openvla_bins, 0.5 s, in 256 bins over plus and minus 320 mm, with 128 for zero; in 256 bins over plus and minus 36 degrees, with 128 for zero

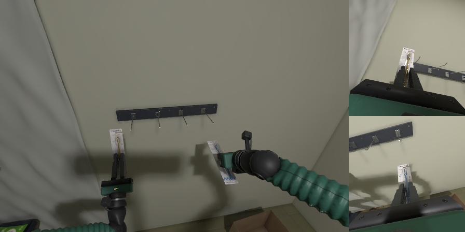R 203 170 648, -11 17 98, 99 -7 12, 15. L -236 174 659, -13 -85 50, 99 -7 14, 15. Base. Head -8 28. Camera 578, 0 -88 -47

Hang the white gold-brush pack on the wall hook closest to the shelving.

128 128 128 128 128 128 23 129 128 129 142 126 130 24 128 128 128 128 128
